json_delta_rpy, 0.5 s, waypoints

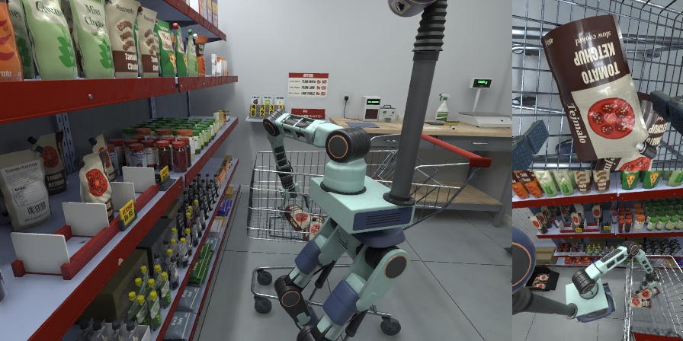R -44 -531 588, -33 -2 -94, -94 -8 33, 138. Base. Camera 546 798 1317, -24 -92 -32, -97 25 2

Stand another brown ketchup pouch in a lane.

{"arm": {"position": {"x": -10.0, "y": 0.3, "z": -33.8}, "rotation": {"roll": -0.3, "pitch": 0.7, "yaw": 0.1}}, "base": {"forward": -0.1, "left": 0.0, "turn_left": 0.0}}
